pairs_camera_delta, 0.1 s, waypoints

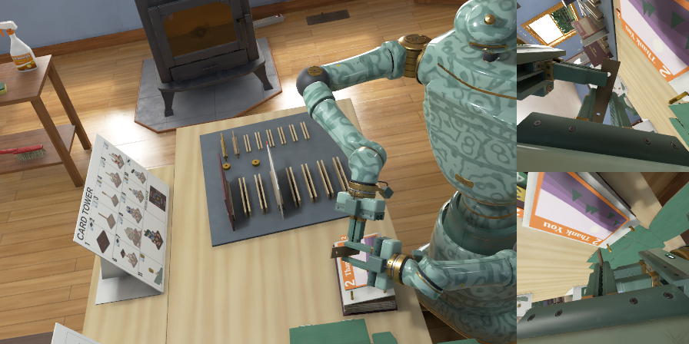R 231 177 1401, -14 98 11, 74 18 -65, 3. L 215 190 1374, -74 -18 65, -16 98 9, 25. Base. Camera 1257, -16 -72 -67

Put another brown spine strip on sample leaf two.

R: position x=+0 y=+0 z=+0 grip=+19 | L: position x=+0 y=+0 z=+0 rotation rx=-0.1 ry=+0.0 rz=+0.0 grip=-25 | base forward=+0 left=+0 turn_left=+0.0
